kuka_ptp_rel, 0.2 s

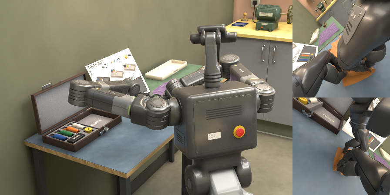R joints 106 8 -99 113 55 -73 84, 414 110 21, 0 -1 -100, 87 50 0, 0, tips 15 41 125, 21 53 126, 4 49 125, -13 47 122, -28 49 109. L joints 113 53 -111 115 81 -40 19, 492 140 19, 2 -2 -100, -67 74 -3, 0, tips 17 -32 123, 24 -46 124, 5 -42 123, -10 -43 56, -22 -42 51. Torso joints 184. Base. Camera -1264 649 862, 89 -26 -37, -29 -96 -2

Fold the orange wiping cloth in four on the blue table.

L: PTP_REL {A1 -0.24, A2 -0.09, A3 -0.05, A4 -0.15, A5 -0.21, A6 0.18, A7 0.03}
